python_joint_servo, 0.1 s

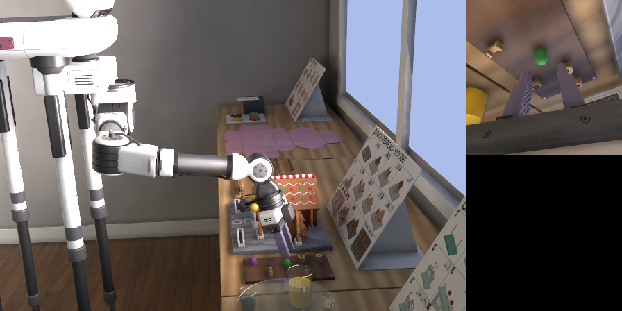R joints 87 89 -97 90 -98 66 -156, 718 -393 858, 30 -9 -95, 32 95 1, 32. Torso joints 642. Base. Camera 589 -1731 1529, 0 95 -30, 100 -1 -4
arm.servo_j([1.519, 1.558, -1.692, 1.575, -1.705, 1.156, -2.726])
arm.gripper.move(0.032)
torso.move(0.642)
base.move(0.000, 0.000, 0.000)

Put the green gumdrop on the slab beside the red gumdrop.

arm.servo_j([1.521, 1.537, -1.714, 1.570, -1.726, 1.135, -2.726])
